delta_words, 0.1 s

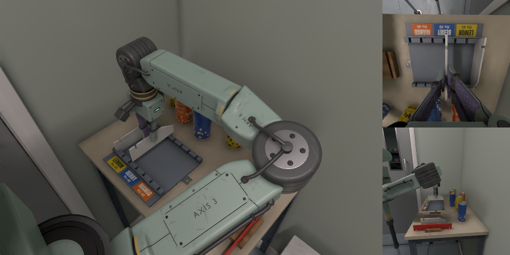R -117 548 499, 0 100 -1, -72 1 70, 3. Base. Camera 645, -1 72 69, 100 1 0

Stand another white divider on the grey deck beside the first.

R left 15 down 16 away 15 tipaway 1 close 3 B500500500
